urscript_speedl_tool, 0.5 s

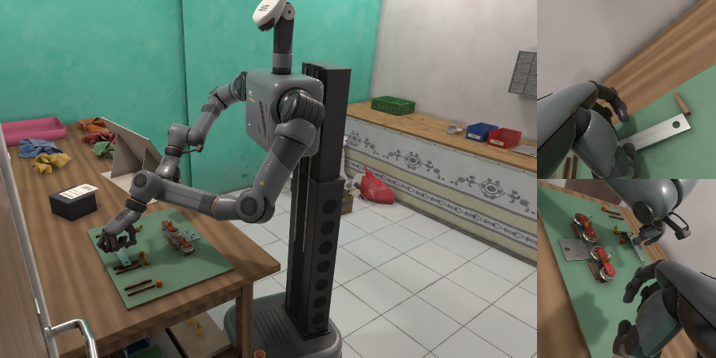R -339 634 1293, 0 100 0, -34 0 -94, 12, tips 17 26 108, 26 66 109, 6 43 75, -13 40 66. L -432 691 1006, 4 100 -8, 71 3 71, 16, tips 17 -24 108, 26 -69 109, 6 -44 75, -13 -40 66. Base. Camera 1511, 1 40 92, 100 -3 0

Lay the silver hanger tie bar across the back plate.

speedl(in_tool([0.000, 0.000, 0.000, 0.00, 0.00, 0.00]), a=5) # right
rq_move(223) # right
set_thumb([0.000, 0.000, 0.000]) # right
set_index([0.000, 0.000, 0.000]) # right
set_middle([0.000, 0.000, 0.000]) # right
set_ring([0.000, 0.000, 0.000]) # right
speedl(in_tool([0.004, 0.002, 0.021, -0.01, -0.02, -0.01]), a=5) # left
rq_move(213) # left
set_thumb([0.000, 0.000, 0.000]) # left
set_index([0.000, 0.000, 0.000]) # left
set_middle([0.000, 0.000, 0.000]) # left
set_ring([0.000, 0.000, 0.000]) # left
set_base([0.000, 0.000, 0.000])
